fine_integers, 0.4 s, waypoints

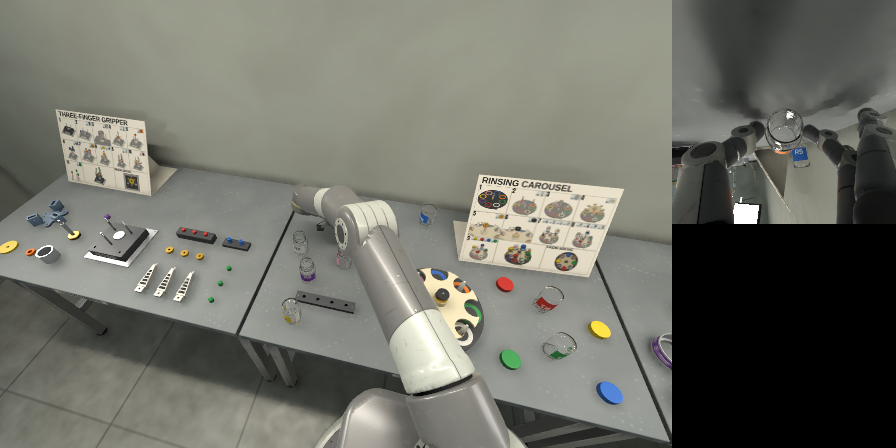R 717 251 32, 30 -65 -69, 95 26 17, 51, tips 0 -38 176, 30 103 173, 0 36 178, -30 94 177. Base. Camera 16 177 855, 64 17 -75, 25 -97 0
71740,25104,3227,15102,18421,-4452,5055,0,-3814,17578,3034,10341,17309,0,3571,17832,-3034,9412,17659,0,0,0

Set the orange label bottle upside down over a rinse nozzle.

71736,25104,3234,15103,18422,-4452,6837,0,-4714,17578,3034,11754,16263,0,4471,17832,-3034,11575,16397,2,0,-2
